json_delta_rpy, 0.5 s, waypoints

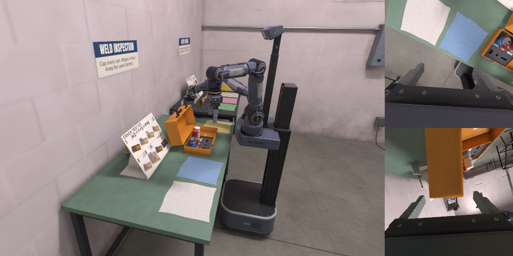R 611 -120 234, -7 94 -33, -97 1 22, 108. L 296 569 402, 0 0 -100, 36 -93 0, 110. Base. Camera 148 1643 804, 21 -89 -40, -97 -24 2

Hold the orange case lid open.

{"right": {"position": {"x": 4.3, "y": 12.4, "z": -6.3}, "rotation": {"roll": 0.0, "pitch": 0.9, "yaw": 0.0}}}
